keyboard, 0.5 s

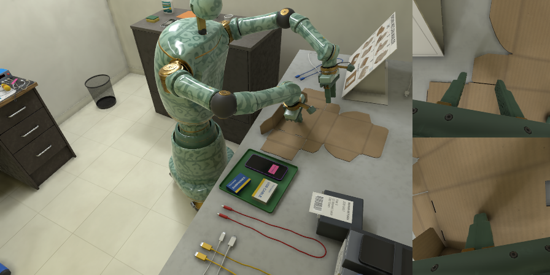R 324 798 968, 36 89 27, -49 42 -76, 0. L 489 773 1076, 15 96 -21, -62 -7 -78, 50. Base. Camera 814, -7 66 75, 99 11 0

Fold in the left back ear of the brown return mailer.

L> d7 f1 k1 q3
